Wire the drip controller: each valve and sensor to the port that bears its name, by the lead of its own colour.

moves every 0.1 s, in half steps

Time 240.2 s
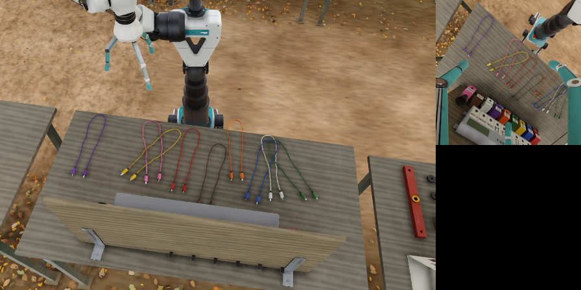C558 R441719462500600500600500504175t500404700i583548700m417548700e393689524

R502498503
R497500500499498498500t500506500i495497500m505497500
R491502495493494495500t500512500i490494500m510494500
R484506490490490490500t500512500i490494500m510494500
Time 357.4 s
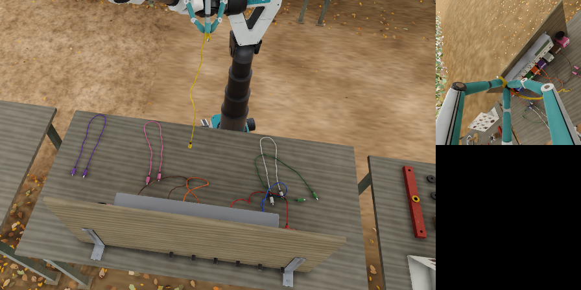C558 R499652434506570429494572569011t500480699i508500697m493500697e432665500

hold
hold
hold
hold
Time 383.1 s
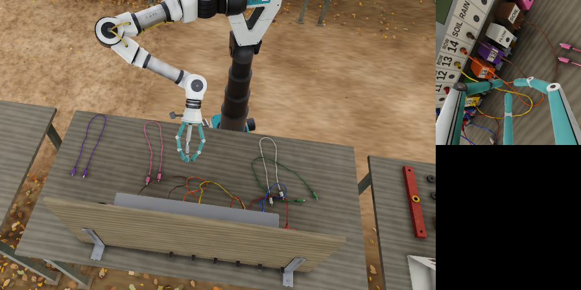C558 R483804424492570429509571570025t500482700i517510700m484509700e411720509

R405564573
R402564570e462486607
R402566570e469476596
R403568564e478470576
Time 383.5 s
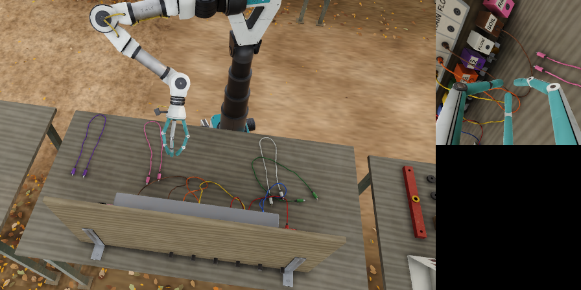C558 R466815436492570429509571570025t500482700i517510700m484509700e405719527

R403572559e484472561
R409578546e490480536
R418580535e496490514
R438576516e503504488
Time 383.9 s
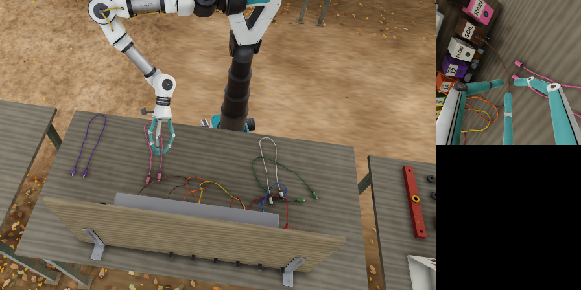C558 R450828445492570429509571570025t500482700i517510700m484509700e403715534

R459566499
R481542492
hold
R500504500
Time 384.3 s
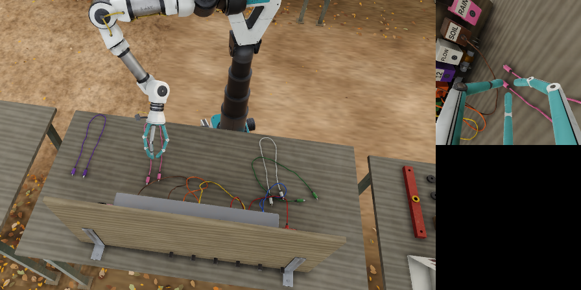C558 R445837444492570429509571570025t500482700i517510700m484509700e404717531

hold
hold
hold
R497506480501500502500t500505500i495497500m505497500
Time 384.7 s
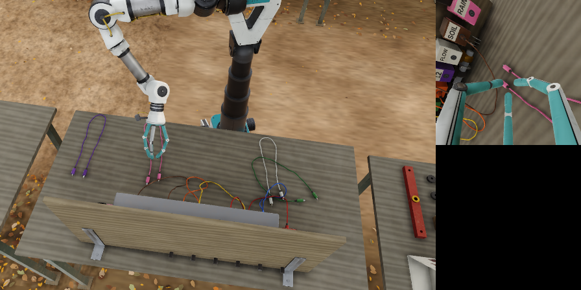C558 R445838444492571430509571570025t500482700i517510700m484509700e404718531

R489516457
R480526436501498502500t500501500i498499500m501500500
R478534431t500511497i486492495m513493495
R480540436t500501500i499499500m501500500
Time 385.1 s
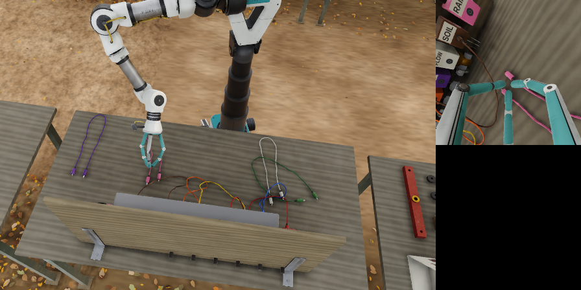C558 R441843434492571430508570571005t500490698i507504698m493504698e406721526

R487548449
R493548465m495503502
R495546478i502501500
R498536488
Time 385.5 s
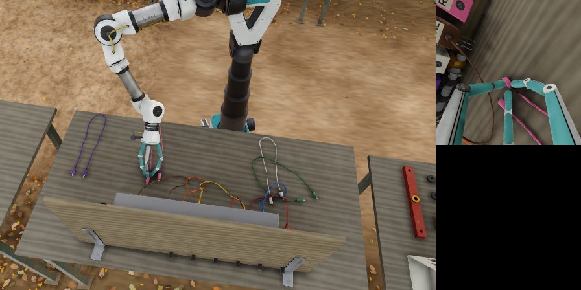C558 R439851428492571430508570571013t500487700i511506700m489506699e409726518

R502526496
hold
R503504500
Rt500501500i500502501m499502501
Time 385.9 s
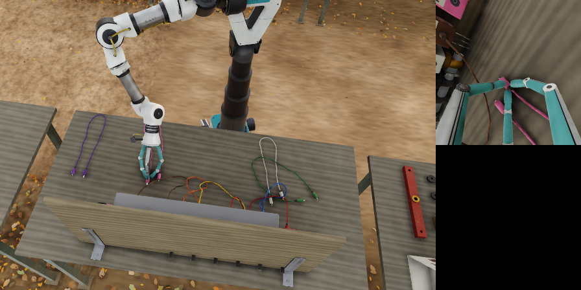C558 R439854427492571430508571570012t500487700i511504699m490505698e410728516

hold
Ri500503501
Ri500504501m498503502
Rt500488500i478490490m521490490
Rt500486499m522489489
R500500500500498500500t500487499m521491490
